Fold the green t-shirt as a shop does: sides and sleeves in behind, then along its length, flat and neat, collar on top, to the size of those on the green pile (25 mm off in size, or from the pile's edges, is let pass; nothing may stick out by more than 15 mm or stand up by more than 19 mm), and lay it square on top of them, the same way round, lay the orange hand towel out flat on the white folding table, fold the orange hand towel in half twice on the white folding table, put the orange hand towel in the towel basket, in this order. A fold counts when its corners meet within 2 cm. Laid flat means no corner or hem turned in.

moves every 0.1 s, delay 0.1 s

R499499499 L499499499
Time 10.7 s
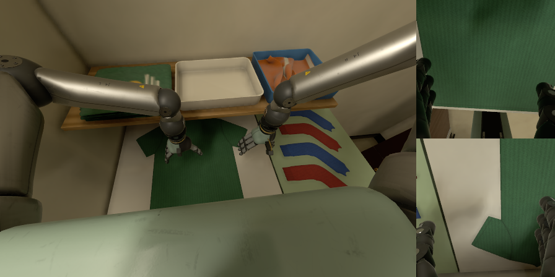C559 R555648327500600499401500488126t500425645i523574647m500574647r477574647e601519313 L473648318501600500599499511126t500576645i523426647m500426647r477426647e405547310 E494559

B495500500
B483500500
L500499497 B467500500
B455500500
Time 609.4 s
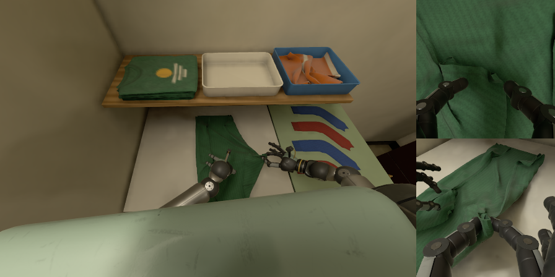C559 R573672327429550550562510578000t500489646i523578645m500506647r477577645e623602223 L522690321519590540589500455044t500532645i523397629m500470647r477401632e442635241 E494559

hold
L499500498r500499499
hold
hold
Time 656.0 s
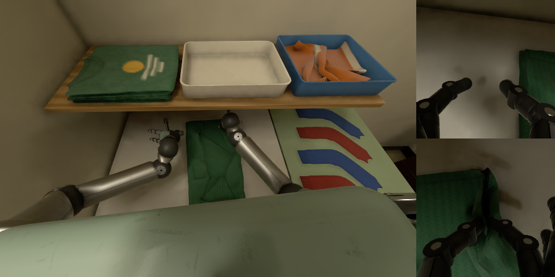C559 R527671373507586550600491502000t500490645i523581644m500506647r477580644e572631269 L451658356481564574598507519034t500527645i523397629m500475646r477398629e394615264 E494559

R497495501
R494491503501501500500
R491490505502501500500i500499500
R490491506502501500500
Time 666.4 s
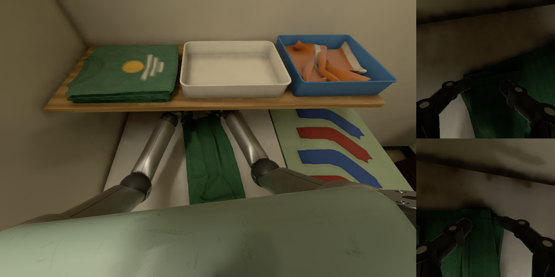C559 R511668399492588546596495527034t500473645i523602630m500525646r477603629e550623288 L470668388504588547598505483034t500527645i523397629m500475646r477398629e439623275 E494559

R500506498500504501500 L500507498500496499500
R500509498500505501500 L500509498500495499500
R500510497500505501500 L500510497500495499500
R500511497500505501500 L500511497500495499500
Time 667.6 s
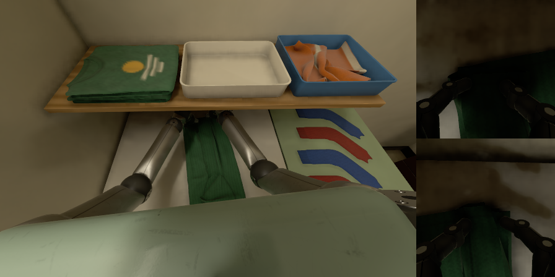C559 R510677398496588547599498513034t500473645i523602630m500525646r477603629e549623287 L470677387499588547600502497034t500527645i523397629m500475646r477398629e440624274 E494559

hold
L500500500
R500500500 L500501500
R500501500 L500501500
R500501500 L500501500
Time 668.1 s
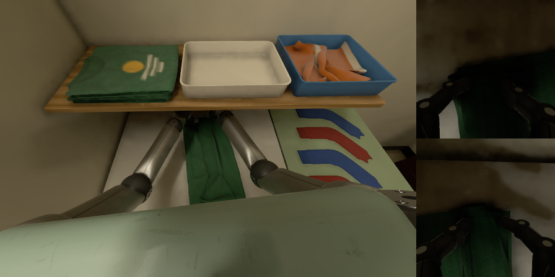C559 R510677398496588547599498513034t500473645i523602630m500525646r477603629e549623287 L470677388499588547600502497034t500527645i523397629m500475646r477398629e440624275 E494559

R500501500 L500501501
R500501501 L500501501
R500501501 L500502500
R500501500 L500502500
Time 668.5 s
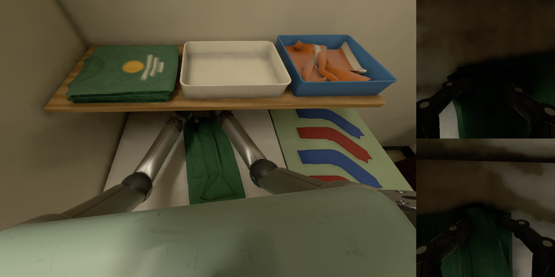C559 R510678398496588547599498513034t500473645i523602630m500525646r477603629e548623288 L470678388499588547600502497034t500526645i523397629m500475646r477398629e440623275 E494559

R500501500 L499502500
hold
hold
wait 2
R500500500 Lm500500501
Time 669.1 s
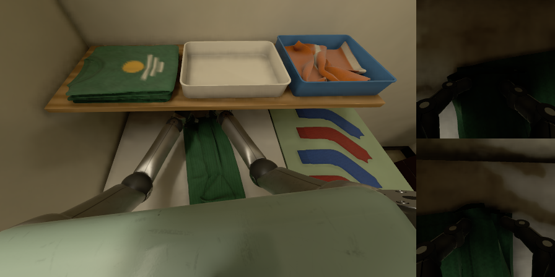C559 R510678399496588547599498513034t500473645i523602630m500525646r477603629e548623288 L470678389500588547600502497034t500526645i523397629m500475646r477398629e440623276 E494559

R500501500
R500501500 Lt500501501
L500502500
R500501500
L500503499500500500500
hold
Rt500499501
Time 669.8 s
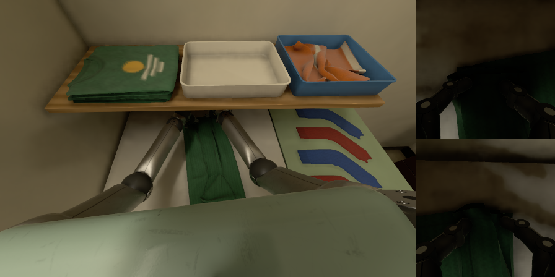C559 R510679399495588547599498513034t500474645i523602630m500525646r477603629e548623289 L470678389500588547600501497033t500526645i523397629m500475647r477398629e440623276 E494559

Lm500500499
hold
hold
R500502500
Lt500502500
hold
Rt500498500
Lt500502501m500500501
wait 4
R500502499t500503500m500498500 Lt500497500m500504500
R498502499t500504500m500496500 L501503500t500495500m500506500
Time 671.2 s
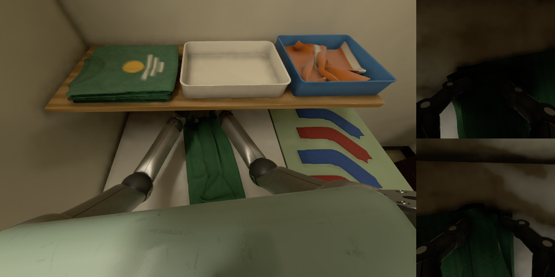C559 R510679399495588547599498513034t500474645i523602630m500525646r477603629e548623289 L470678389500588547600501497033t500526645i523397629m500475647r477398629e441623276 E494559

R497502499t500504500 L502503499
R498503499500500499500t500504500m500496500 L502503499500500501500t500495500m500506500
R498503499500500498500t500504500m500496500 L503503499500500502500t500495500m500506500
R498502499t500504501 L502503499500500503500m500506499
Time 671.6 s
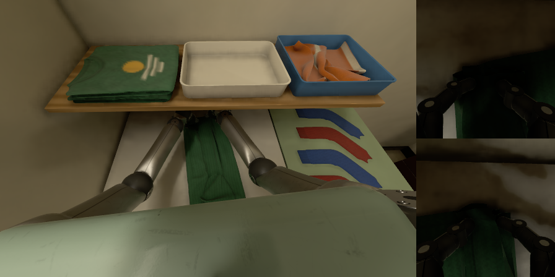C559 R509679399496588547599498513026t500478644i523602630m500521646r477603629e548622289 L471678389500588548600502497023t500522645i523397629m500481647r477398629e441623276 E494559

R498503499500500497500m500496501 L502504499499500503500t500496500m500506499
R497503499500500496500t500504500m500496500 L502504499499499504500t500496500m500506499
R498503499500500496500t500504500m500495500 L502504499500500504500m500505500
R498503499500501496500t500504500m500494499 L502504499500500504500t500497501m500505500
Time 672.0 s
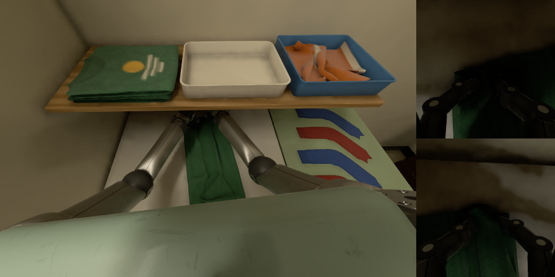C559 R507679399499588547599494513018t500483644i523602630m500519647r477603629e547622291 L473678390496588547600506497012t500517644i523397629m500486646r477398629e441622278 E494559

R498504499500501496500t500503501m500494500 L501504499500500504500t500497501m500505500
R498504499500500496500t500503501m500495500 L501504499499500504500t500497501m500505500
R499503499500500496500t500503501m500495500 L501504498499499504500t500497501m500506500
Rt500503501m500494500 L500505498t500496501m500506500
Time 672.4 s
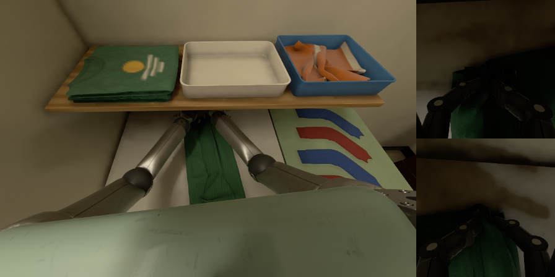C559 R506679399504588548598489513008t500488644i523602630m500514647r477603629e547620293 L474678390491587548599511497004t500512644i523397629m500490647r477398629e441621280 E494559

R502504499t500503501m500494500 Lm500507499
Rt500504500m500493499 Lt500500501m500505498
R502504499t500504500m500492499 L498505499t500487494i500502501m500524488r500501501
R502504499t500499500m500492499 Lt500475486i500505504m500540473r500504504
Rt500506497m500487494r500499501 Lt500468479i500506505m500548460r500508506
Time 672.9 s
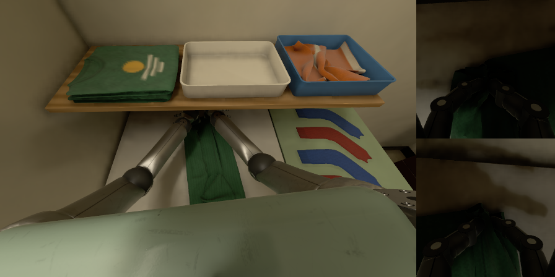C559 R506678399504588548598488513003t500490645i523602630m500511648r477603629e547620293 L474678390491587548599512498001t500511645i523399630m500492648r477398630e441621280 E494559

Rt500519490i500497502m500469481r500496503 L498504498i500506505r500508506
Rt500530482i500494505m500456466r500494505 Li500506505r500506505
Rt500533479i500492506m500453461r500494505 Li500506505m500547461r500507504
Ri500494505r500494505 Li500507505r500507504
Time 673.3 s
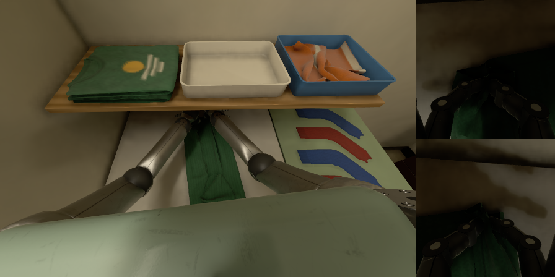C559 R506678399504588548598488513000t500490644i523596635m500508647r477598633e547620293 L474678389491587548599512498000t500510644i523406636m500492647r477406636e441621280 E494559

R502503498500500500500i500496503r500494505 L499504498500500500500i500507504r500507504
R503501496502500501500i500498501r500493505 L499502495502501499500i500503502r500507504
R503497492504500502500i500498501r500493505 L500498492504502497500i500504502r500507504
R503494489506500503500r500496503 L501495489505502495500i500505503r500507504
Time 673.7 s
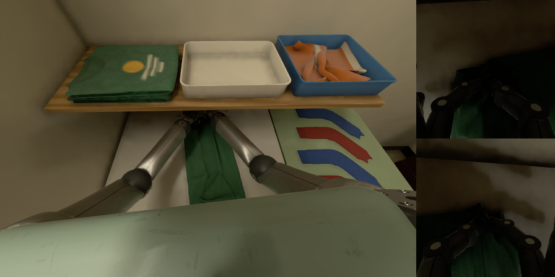C559 R507678398503587550599489513000t500490644i523590639m500508647r477591638e548621291 L474678388492586550599511497000t500510644i523412640m500492647r477415641e440621278 E494559

R503491488507500503500i500496502r500496503 L501492488506501495500i500504502r500506503
R503490488507500503500i500495503r500498501 L501490488507501495500i500504502
R502489488506500503500i500495503r500499500 L502489489507502495500i500503501
R503489488507500503500i500495503r500501499 L501490488507502495500i500503501
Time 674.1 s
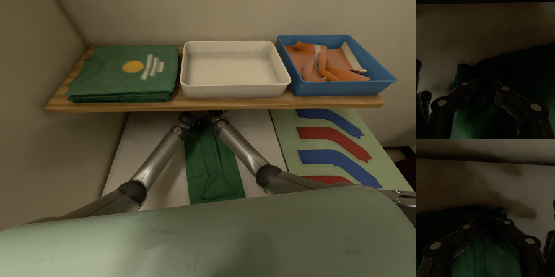C559 R508675393499581558599492512000t500490644i523586642m500508647r477586642e554626284 L474674384500582557600503495000t500510644i523417643m500493647r477421645e436626270 E494559

R503488487507500504500 L502489487507502494500i500503501
R503488486507500504500i500498501 L501488487508502494500i500504502
R503487486508500504500 L502487486508502494500
R503487485508500504500 L503487485508502494500i500502501
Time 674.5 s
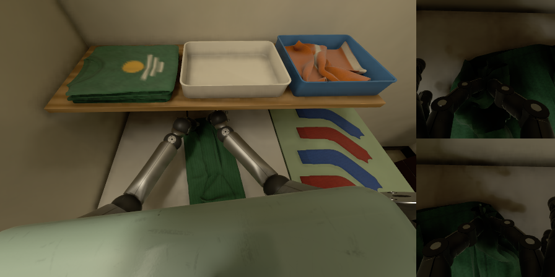C559 R509669387494574567599497512000t500490644i523582644m500508647r477584643e562630274 L475668378509574567600495492000t500510644i523422645m500493647r477422645e431631257 E494559

R503487485508500503500e518504485 L502488485508502494500e491505478
R502491489506499502500i500499500e514502491 L501492490505501496500
L500496496
R500499500
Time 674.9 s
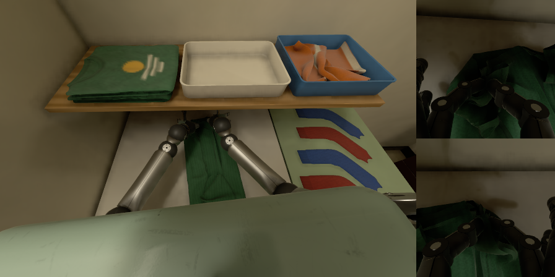C559 R510665384491568573599500512000t500490644i523581644m500508647r477584643e568631270 L476665374514568572599490490000t500510645i523422645m500493647r477422645e429633251 E494559

Ri500498501
R500499499i500497501
hold
hold
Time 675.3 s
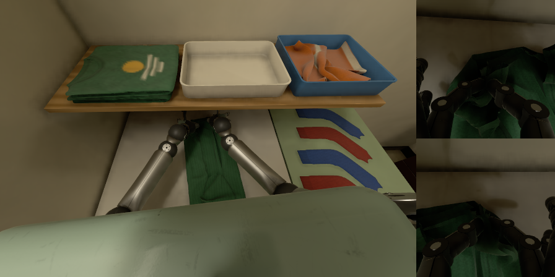C559 R510665384491568573599500512000t500490644i523578645m500508647r477584643e568631270 L476665374514568572599490490000t500510645i523422645m500493647r477422645e429633251 E494559

L501500498
hold
hold
hold
R499500501498501499500 L499500502499500502500
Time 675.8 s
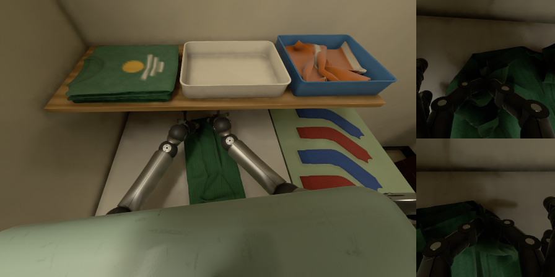C559 R510665384491568573599500512000t500490644i523577645m500508647r477584643e568631270 L476665374514568572599490490000t500510645i523422645m500493647r477422645e429633251 E494559

R498502504496501498500 L499501504497500504500
R497504507494500498500 L499502506495499504500
R497504508494500498500 L499504507494499505500
R498505508494501497500 L499505508494499505500
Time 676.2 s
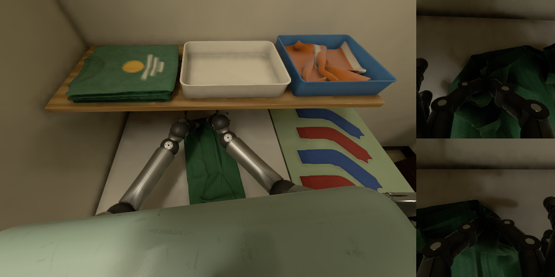C559 R509666386493572569599498512000t500490644i523577645m500508647r477584643e565630273 L476666376511572569599494491000t500510644i523422645m500493647r477422645e430632255 E494559

R498506509493501497500 L498506508494499506500
R497507510492500497500 L498506510494499506500
R497507510493500497500 L498507511493499506500
R497508511493501497500 L499508511493499506500
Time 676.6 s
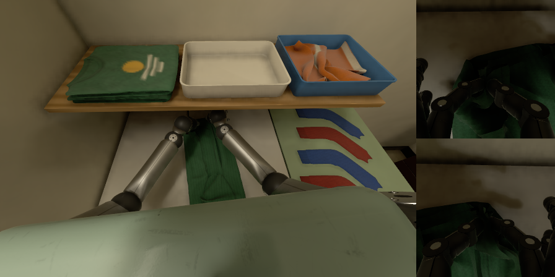C559 R508669390497579561599495511000t500490644i523577645m500508647r477584643e558628279 L475669380504578562600501493000t500510644i523422645m500493647r477422645e432629263 E494559

R497508511493501497500 L499508512494498505500
R497508511494500497500 L498508512494497504500
R497509511495499497500 L499509511494497504500
R498509511495499497500 L498509511494498504500
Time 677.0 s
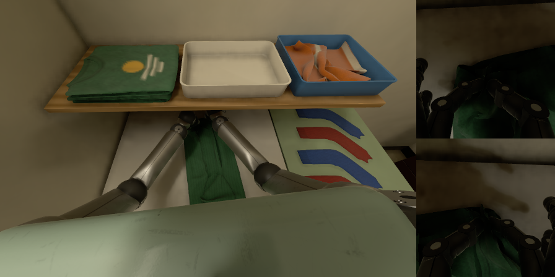C559 R507674395502585553599491511000t500490644i523577645m500508647r477584643e552624286 L474673385496584554600508495000t500510644i523422645m500492647r477422645e437625272 E494559

R498508510496500497500 L499508511495498503500
R499505505497500498500 L499505506
L500501501
hold
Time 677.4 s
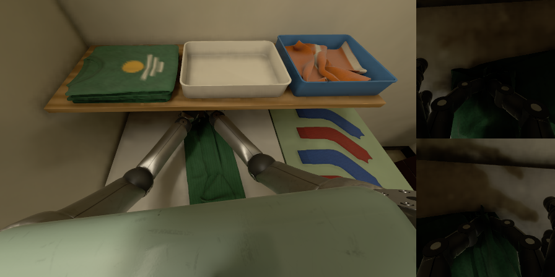C559 R506678399505588548599488512000t500491644i523577645m500508647r477584643e547620292 L474677389491587548599512497000t500510644i523422645m500492647r477422645e441621279 E494559

R500499499501500500500
hold
hold
hold
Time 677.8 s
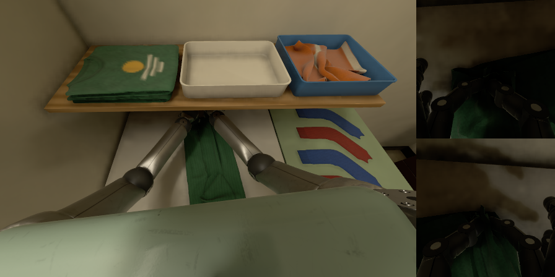C559 R506677399505588548598488512000t500491644i523577645m500508647r477584643e547620292 L474677389491587548599512497000t500510644i523422645m500492647r477422645e441621279 E494559

hold
hold
R500499500 L499500500
hold
R500499500
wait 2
L500500501
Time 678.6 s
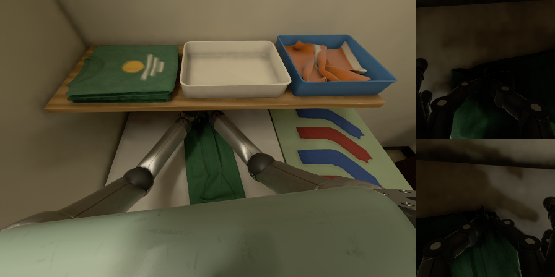C559 R506677399505588548599488512000t500491644i523577645m500508647r477584643e547620292 L473677390491587548599512497000t500510644i523422645m500492647r477422645e441621279 E494559

R500500500 L500501502499500500500
R501501500 L500501502
R501501500 L500500502
hold
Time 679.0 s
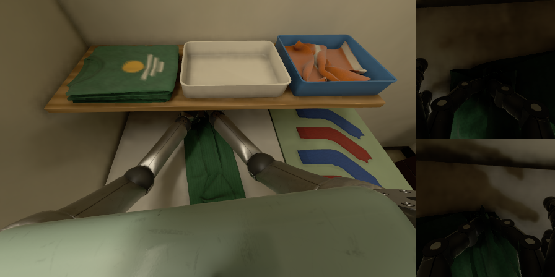C559 R506678399505588548599488512000t500491644i523577645m500508647r477584643e546620292 L473677391491588547599512497000t500510644i523422645m500492647r477422645e442620280 E494559

hold
L500501499
hold
Rm500454462r500503498
R501500500500499501500t500525485i500504498m500461471 L499500499t500476485i500496498m500540470r500497498
R502500500500499502500t500504495i500515492m500487490r500511492 L498500499500499499500t500497496i500486492m500513490r500486492
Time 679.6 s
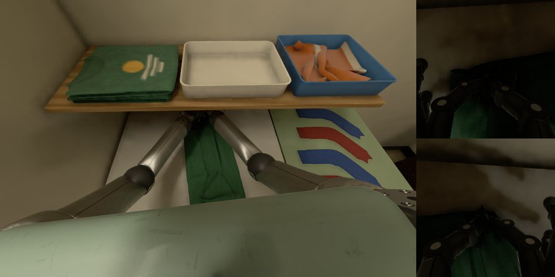C559 R506678400504588548599488513000t500491644i523578645m500508647r477584643e546620292 L473677391491588547599512497000t500510644i523422645m500492647r477422645e442620281 E494559

R503500500500500502500t500482500i500518489m500516499r500517487 L497500499500499498500t500518500m500483499r500482490
R503499500500500503500t500476501i500517489m500524500r500516489 L497500500500500497500t500523501i500482489m500475500r500483489
R503499500499500503500t500472502i500512491m500528501 L496500500500500497500t500526502i500485489m500470501r500487490
R503499499499500503500t500476501m500517501r500506495 L497500499500500497500t500523501m500483501r500494495
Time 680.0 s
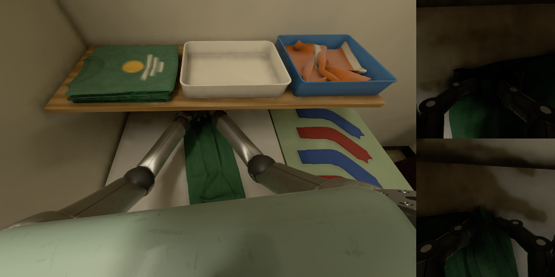C559 R508678400501588548599492513027t500477644i523595635m500522646r477596635e547621291 L472678391494588547600508498027t500523644i523405635m500478646r477403634e442620280 E494559

R503500499500500503500t500482499i500505496m500506500r500505495 L497500499500500497500t500518500m500494500r500494495
R503500499500500502500t500487499i500504497m500499500 L497500499500501497500t500514499i500496496m500501500
R503499500500500502500t500493499 L497500499500501498500t500502500i500496497m500503500
R503499500500500502500t500497500m500499500 L497500499500500498500t500487499i500498498m500513497r500501500
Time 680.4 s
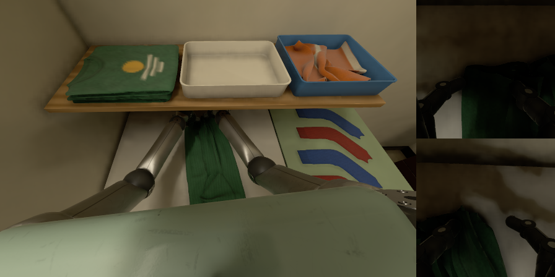C559 R509678400498588547599496513057t500458644i523602629m500533647r477601630e547622290 L471678391498588547600504497056t500541644i523401633m500467647r477398630e442622278 E494559

R503499500500500502500t500501500 L497500499t500474496i500501501m500527491r500504503
R503500500t500503501 L497500499t500467491i500505504m500538483r500506505
R503500500t500505501 L497500500500500500500t500474493i500506505m500527489r500506505
R503500499t500506501 L497500500t500486497i500506505m500509499r500506505
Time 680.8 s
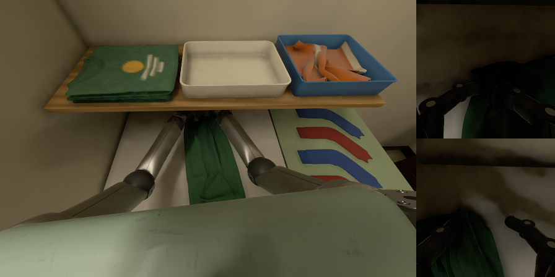C559 R510678400495588547599498513056t500458644i523603629m500532647r477602629e547622289 L469678391499588547600502497003t500517640i523403634m500496637r477403634e442622277 E494559

R503499499t500507501 L497499500t500495501i500506505m500498505r500507505
R503500500t500507501 L496499499t500498502i500507505m500496505r500507504
R504500500t500506500 L496500499i500505503m500496504r500507504
Rt500505500 L497501500t500500502i500502501m500496503r500507504
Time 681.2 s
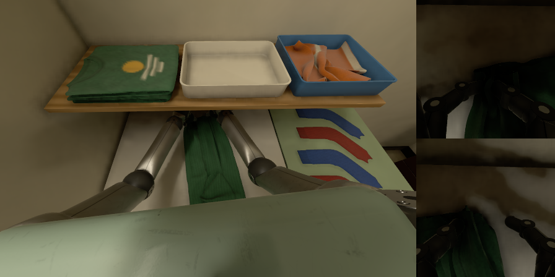C559 R511678400495588547599498513050t500464645i523603629m500532647r477602629e547622289 L468678391499588547600502497006t500515642i523410639m500492642r477411639e442622277 E494559

R502500499 L498501500r500506503
Rt500503500 Lt500500501m500497501r500501500
Li500499499m500498501r500496498
Lt500501501i500498498m500498501r500492495
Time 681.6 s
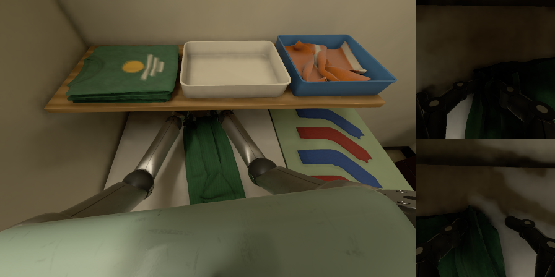C559 R512678400495588547599498513047t500468645i523603629m500532647r477602629e547622289 L468678392499588547600502497009t500515643i523411639m500488645r477416642e442622277 E494559

Rt500501500 Li500496497m500498501r500491495
Li500494496r500493495
Rt500500499 Li500494496r500494496
Rt500499500 Li500495497r500496497
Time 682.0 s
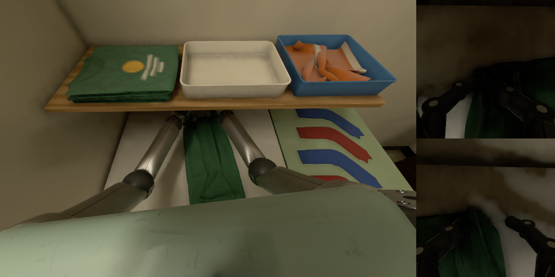C559 R512678400495588547599498513047t500468645i523603629m500532647r477602629e547622289 L467678392499588547600502497011t500515644i523406636m500486646r477406636e442622277 E494559

Rt500502500m500499500 Lr500496497
R501496500t500505500m500495500 L500497499t500503501i500497498m500497501
R501493499500500499500 L500492499500500501500t500508501i500497497m500493501r500496496
R501490499500500498500m500495500 L501489500500500502500t500511501i500496496m500490501r500495496
R501489499i500499501m500497499 L503487500500500502500i500496496m500491500
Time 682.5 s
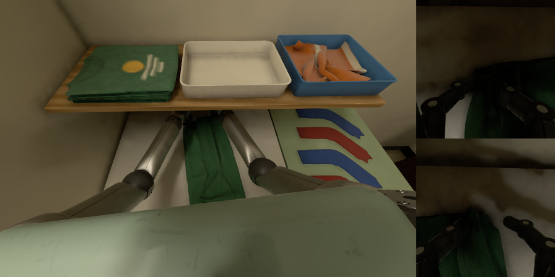C559 R512677400496588546599497513040t500471645i523603629m500528647r477602629e548622289 L467676391499588547600503497019t500519645i523402633m500482646r477401632e441622277 E494559

R501488500501500498500t500510497i500496503m500486496r500499502 L503488499500501502500i500496496r500497498
R502489499500500498500t500501500i500499500m500498500r500501500 L504489499500503501500
R504488499499498499500t500506499i500499501m500493499r500498502 L506489500500504501500m500499500
R505489499499497499500t500497501i500503498m500505502r500499500 L508490500500504501500i500494494
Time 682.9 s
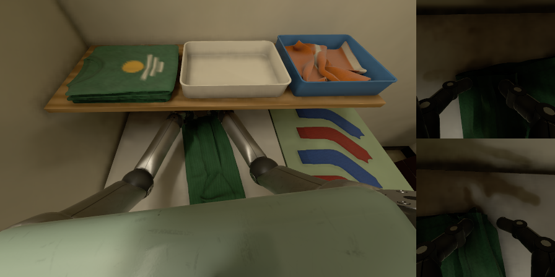C559 R513672400498588547599495513027t500476644i523600631m500521645r477603629e549622290 L469672391498588547600505494033t500526645i523402633m500475646r477397629e441621278 E494559

R506490499499497500500 L510492500500505501500
R506490498499497500500r500504496 L511493500500505500500
R506492498499498500500r500504496 L511494500500504500500i500496496
R506493498499498500500r500504496 L511496500500503500500
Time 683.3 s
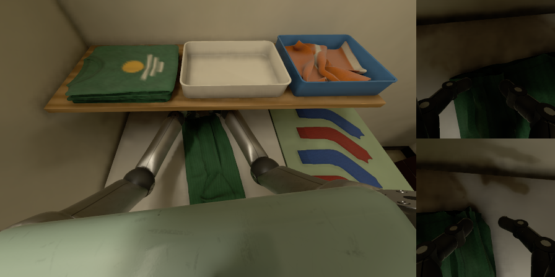C559 R516668400497589545598495518032t500474645i523603629m500524646r477599633e549622289 L473669392500588547599506488034t500526645i523401632m500475646r477397629e443621279 E494559

R504496498r500504496 L507498499500502500500
Rr500504496
Rr500504496 L500499499
Li500496496
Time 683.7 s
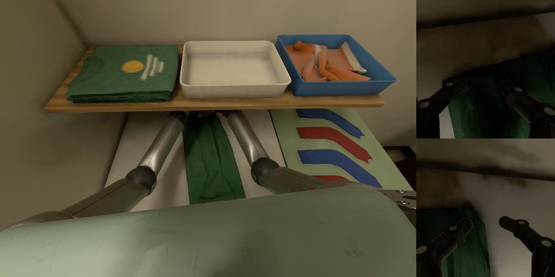C559 R517667400496590544598495519033t500474645i523603629m500525646r477598633e550623289 L476668392501588547599506485034t500526645i523402633m500475646r477397629e444620280 E494559

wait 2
R496500499m500499500 L494499498500498500500t500502500m500498500
R492501498500501500500t500504499i500499501m500493498r500504497 L487499498500496499500i500496496
R490502498500502500500t500501500i500499500m500499500r500505496 L484500498499495499500
R491502498500502500500t500504499m500494499r500504497 L484500498499494499500
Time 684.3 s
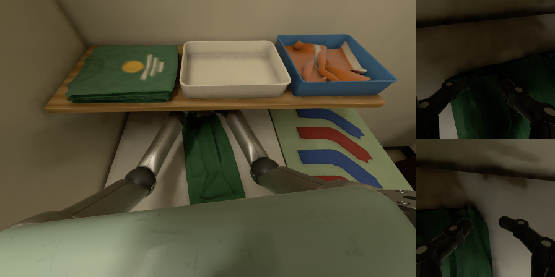C559 R515668399496590544598495518029t500475644i523602629m500522646r477599632e549622289 L472668392500589546599506489036t500528645i523402633m500474646r477397629e443621279 E494559

R492503498501502499500t500509498i500497502m500487497r500499501 L484500498499494498500
R492504498501503500500t500500501i500502498m500502501r500501499 L485501497499494498500i500494494
R493506498500503500500t500498501i500502498 L487501497499493498500
R494506498500502500500i500506495 L488502497499492498500
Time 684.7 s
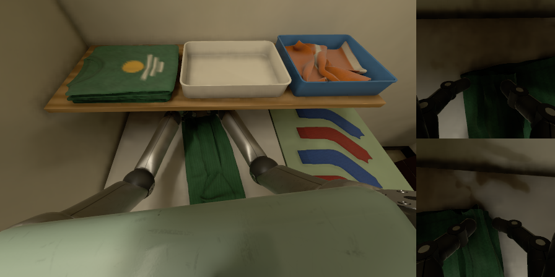C559 R511670399498589545599495515020t500479644i523597634m500517645r477601630e548622290 L466669391498589545600503498037t500528645i523402633m500473646r477397629e442622278 E494559

R496506498m500504501 L490503498498493498500i500496496
R498507498r500502498 L492505498498494498500
R498508499499500500500 L494507498499495498500
R498508499 L496510497500496497500
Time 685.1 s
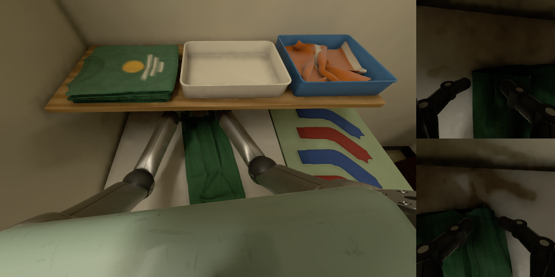C559 R510673399499589545599495513029t500476645i523601630m500523647r477601631e547622290 L462670391497591542600500507037t500528645i523401633m500473646r477397629e442622278 E494559

R499507499 L497513498500497497500
R500507498 L497514498499498497500i500496496
R500504498 L499508499
L500502498500499500500
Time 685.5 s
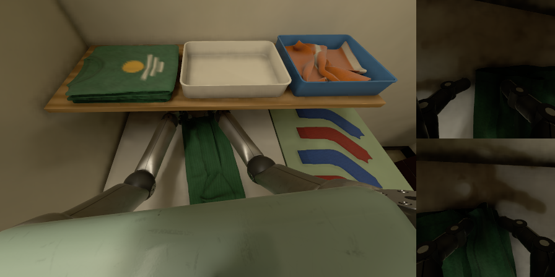C559 R509677399499590544599495513029t500476645i523602629m500523647r477601631e546621290 L460677390500591541599495512037t500528645i523402633m500473646r477397629e444622277 E494559

hold
Li500496496
hold
L500499500
L500500500
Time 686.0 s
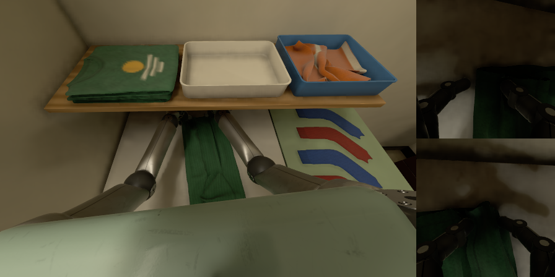C559 R509677399499590544599495513029t500476645i523602629m500523647r477601631e546621290 L460677390499591541599495513037t500528645i523402633m500473646r477397629e443622277 E494559

L501501500i500496496
L500501500
L500501500
L500501500
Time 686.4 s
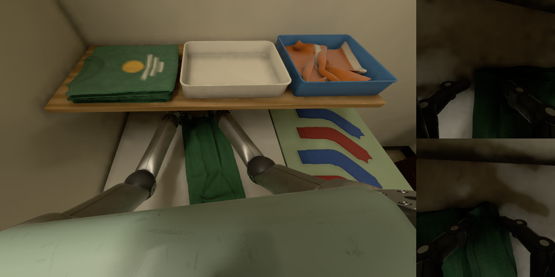C559 R509677399499590544599495513029t500476645i523602629m500523647r477601631e546621290 L460678390499591541599495513037t500528645i523402633m500473646r477397629e443622277 E494559

L500501500i500496496
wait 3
L500500499
Li500496496
L500501500
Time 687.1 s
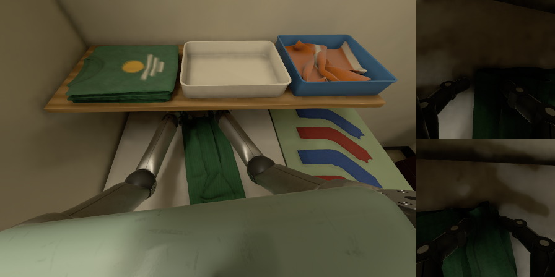C559 R509677399499590544599495513029t500476645i523602629m500523647r477601631e546621290 L460678391499591541599495513037t500528645i523403634m500473646r477397629e444622278 E494559

L500502500
hold
Li500496497
hold
Lm500501501
Li500496496
